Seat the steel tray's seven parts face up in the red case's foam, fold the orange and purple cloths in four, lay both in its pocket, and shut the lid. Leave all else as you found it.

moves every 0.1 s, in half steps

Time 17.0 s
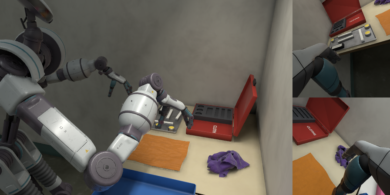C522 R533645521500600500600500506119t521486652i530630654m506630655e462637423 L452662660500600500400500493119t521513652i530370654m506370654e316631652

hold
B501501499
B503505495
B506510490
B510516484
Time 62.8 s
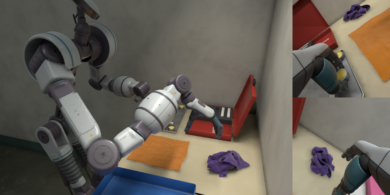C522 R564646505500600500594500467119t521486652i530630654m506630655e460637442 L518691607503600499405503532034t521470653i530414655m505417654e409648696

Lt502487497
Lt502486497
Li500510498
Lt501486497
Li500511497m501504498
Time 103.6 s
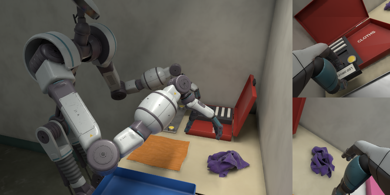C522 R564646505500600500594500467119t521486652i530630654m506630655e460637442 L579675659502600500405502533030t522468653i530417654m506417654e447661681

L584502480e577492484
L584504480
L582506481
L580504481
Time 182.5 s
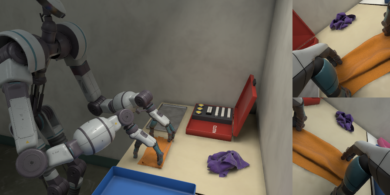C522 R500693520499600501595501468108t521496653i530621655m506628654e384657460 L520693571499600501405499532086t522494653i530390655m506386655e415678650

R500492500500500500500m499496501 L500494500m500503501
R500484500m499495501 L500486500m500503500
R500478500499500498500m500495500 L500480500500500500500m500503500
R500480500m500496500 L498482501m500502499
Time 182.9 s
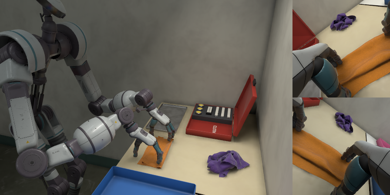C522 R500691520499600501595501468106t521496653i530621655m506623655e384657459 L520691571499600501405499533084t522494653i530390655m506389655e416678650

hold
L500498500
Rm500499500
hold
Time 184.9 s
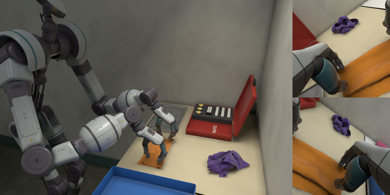C522 R509688516499600500595501468037t522529653i530586654m506588654e390654459 L527688567499600501405499533038t522471653i530413654m505413654e423676646

R516502491t500506499i500496499m500498499 L513502494m501500500
R517504493t500499500i500502500m500500501 L513504496
R517506493t500499500 L513506496
R515506493 L513506494
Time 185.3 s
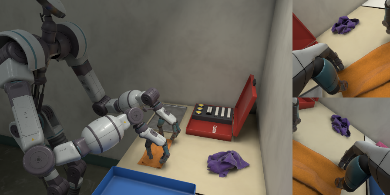C522 R513689514499600500595501468037t521530653i530587654m506587655e392654459 L529689567499600501405498533038t522471653i530413655m506413654e425676645

R515506493 L513506494
R513508494m500500499 L511506495499500498500
R511506495 L510506497
R505504496 L506506498
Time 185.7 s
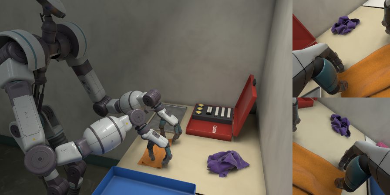C522 R515690513499600500595501468037t521529653i530587654m506587654e393653460 L532690565499600501405499533038t522471653i530413655m506413654e426676644

R504502499 L504502499
hold
R502502499
hold
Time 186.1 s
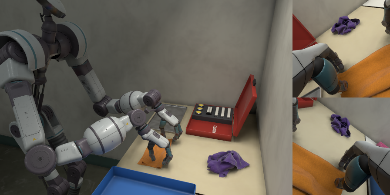C522 R515690513500600500595501468037t521529653i530587654m506587654e393653460 L532690565499600501405499533038t522471653i530413655m506413654e426676643

hold
hold
R498504501 L500506500
R498510501 L500510500
R498512501498502501500 L500514500498500501500
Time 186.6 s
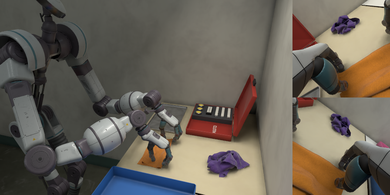C522 R515691513500600500595501467037t521529653i530587654m506587654e393654460 L532691565499600500405499533038t522471653i530413655m506413654e426676643

R498510501 L500510500
L500508500
hold
R500500500
hold
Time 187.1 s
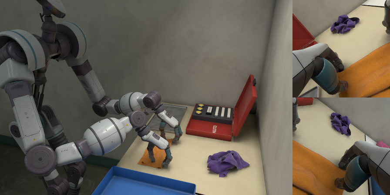C522 R515692513499600500594500467037t521529653i530587654m506587654e393654461 L532693565499600500405499533038t522471653i530413655m506413654e425676644

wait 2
R500504500 L500504500
R500506500 L500506500
R500508500 L500506500
R502504499 L500504500
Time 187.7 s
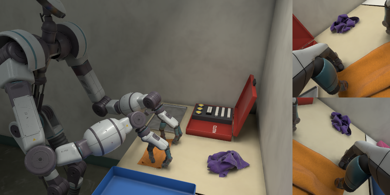C522 R515693513499600500594500467037t521529653i530587654m506587654e393655461 L532693565499600500405499533038t522471653i530413655m506413654e425676644

R500506500 L500506500
R500506500t500501500i500498500m500499500 L500508500t500499500
Rt500504500i500499500 Lt500493499i500504499m500502499
Rt500500501i500500501 Lt501486497i500508498m500504498
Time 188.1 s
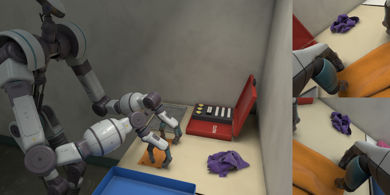C522 R515694513499600500594501467036t521530653i530586654m506586654e393655461 L532694565499600500405499533037t522470653i530413654m506413654e424676644

R502506499t500502500i501500500 L502506499t501483496i500511497m500506498
R502508499499500498500t501508498i500495499m500497499 L502504499499500498500i500508498
R502506499t501514497i500491498m500495499 Lt500496499i500503500m500503500
Rt502516496i500490498m500495499 L500502500t500498500i500501500
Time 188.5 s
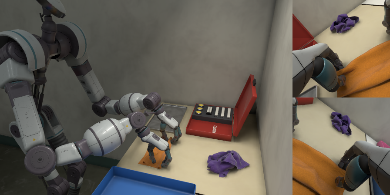C522 R515694513499600500594500467026t521536652i530582654m506584653e392655461 L532694565500600500405500533013t523455649i530424652m506418652e424676644

Rt501512497i500493498m500496499 L502502499t500501501i500500501m500501501
Rt501506499i500496500m500497500 L502504499t500503502i500499501
R500502500t500498501i500500501m500499500 Lt499505502i500498501
R500504500t499495502i500502501m500500501 L500506500i500498501
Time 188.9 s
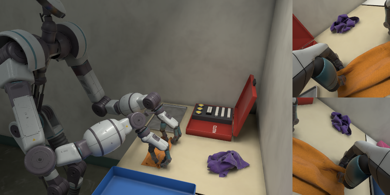C522 R515694513500600500594500467011t523546650i530575653m506580653e392655461 L532694565500600499405500533014t522456651i530423653m506420653e424676644

Rt499495502m500500501 Lt499505502i500498501
Rt499495502i500503501 Lt499506502i500498501m500500501
R502506499t499494502i500503501 L500506500
Lt500506502i500498501
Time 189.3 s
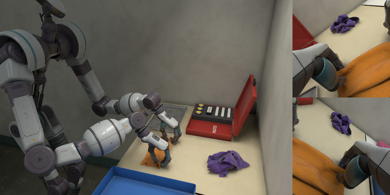C522 R515694513500600500594500467015t522543651i530577653m506580654e392655461 L532694565500600499405500533017t522458652i530422654m506419654e424676644

Rt499493502i500503501m500501500 Lt500507501i500497500m500499500
L500506500t500506501i500498500m499500500
Rt499493502 Li500499500
R500506500t500495502i500500501m500498501 Li500499501m500499500
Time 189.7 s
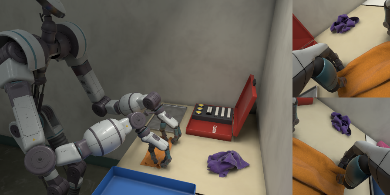C522 R515694513500600500594500467018t522541652i530579654m506581654e392655461 L532694565500600499405500532020t522460652i530420654m505419654e424676644

Rt500501500i500499500m500499500 Lt500498500i500501500m500501500
Rt501508498i500494498m500497499 L500504500t501491498i500505499m500503499
R500506500t501511497i500492498m500496498 Lt501486496i500509497m500506498
Rt501513497i500492498m500495499
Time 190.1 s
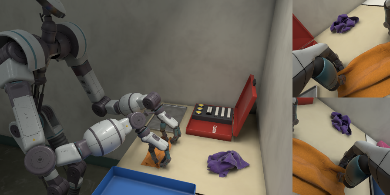C522 R515694513500600500594500467007t522548650i530573653m506577653e392655461 L532694565500600499405500533006t522451650i530426652m506423653e424676644

Rt501509497 L502504499t501492498i500505499m500504499
Rt501507498i500496499 Li500503500
R500504500t500502500i500498500 L500504500
Rt500498501i500500501 L500506500t500495499i500504499m500502500
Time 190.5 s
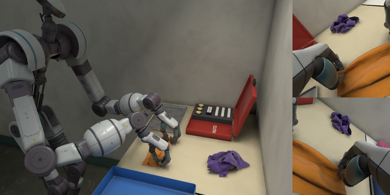C522 R515694513500600500594500467001t522552650i530571653m506574653e392655461 L532694565500600499405500533001t523449649i530428652m506426652e424676644

R500506500t500496502i500501501m500500501 Lt500497500i500503500
Rt500496502i500502501 Lt500500501i500501500m500501501
Rt499496502m500501501 Lt499502501i500500501
Rt499496501 L500508500t499501500i500501500
Rt499494501i500503501 Lt499502501i499500500
Rt499495501i500504501 Lt500496499i500503499m500502499
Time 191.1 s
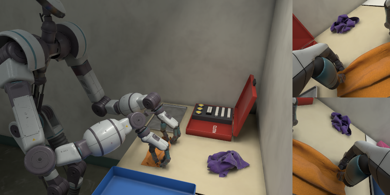C522 R515694513500600500594500467005t522548651i530572653m506575654e392655461 L532694565500600499405501533002t522450650i530428653m506427653e424676644

Rt499495501 L500506500t501492498i500505498m500503499
Rt500500501i500501500m500499500 Li500506498
R499506498t501506499i500497499m500498499
Rt501511497i500493498m500496499
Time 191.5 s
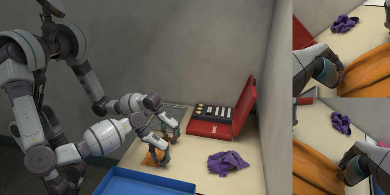C522 R515694513500600500594500467003t522550651i530571653m506574654e392655461 L532694565500600499405500532000t523448650i530429653m506428653e424676644

Lt500496499i500504499
R502504499t501509497i500494499m500496499 Lt500493498i500506499m501503500
Rt501510496i499493498 Lt500492497i500507498
R502506499m500497499 Lm500503499
Rt501511496 Lt500491497i499508498m500503499
Ri500493498
hold
Lt501490497m500503499
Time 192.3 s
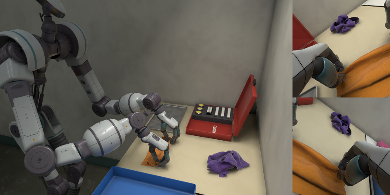C522 R515694513500600500594500467000t522551651i530569653m506570653e392655461 L532694565500600499405500533000t523448651i530430654m506430653e424676644

Rm500498499 Lt501489496i500508497
Rt501512496 Lm500503499
hold
hold
Ri500492497
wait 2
R500502500 L501502502
R500496500 L500496500
R500486500 L498486501
R498474501500498500500 L498474501502500499500m500503499
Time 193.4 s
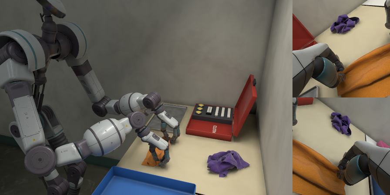C522 R515693513500600500594500467000t522552651i530570653m506569652e392655461 L532693565500600499405500533000t523448651i530430654m506431653e424676644

R492462502m500498500 L494462502
R489456504 L490454503503500501500
R487454504501500502500 L489452504
R486454502t501512496 L487454504
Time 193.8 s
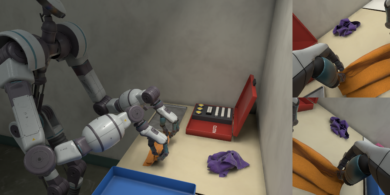C522 R513684514500600500595500468000t522552651i530570653m506569653e393653460 L530684566500600501405500532000t523448651i530430654m506431653e427675643

R483454505e505488488 L483456505
R479454507e504488486 L479454507
R475454508m500498499 L475454508
R473456508i499491497 L475456508
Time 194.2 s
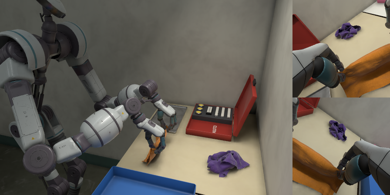C522 R509675515500600500595500467000t522552651i530570653m506569653e394651458 L526675567500600501405500532000t523448651i530430654m506431653e428675644

R473458508 L476456510
R473458508 L476456510
R472460511 L474460510
R472462511 L473462508
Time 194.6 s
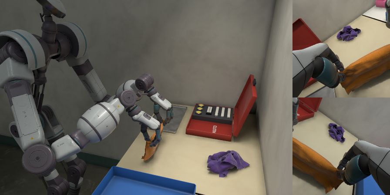C522 R504666517500600500595500468000t522552652i530570654m506568653e394650456 L521666569500600500405500532000t523448651i530430654m506431653e429674644

R475470508 L477468507
R479476507 L481476506
R485484505 L487484504
R490490503 L490492503
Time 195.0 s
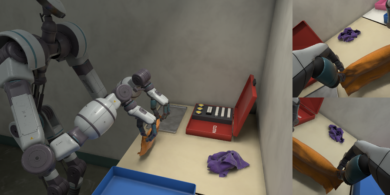C522 R499661519500600500595500467000t522552652i529570654m506568653e394650456 L517661570500600501405500532000t523448651i530430654m506431653e429674645

L496496501
hold
hold
hold
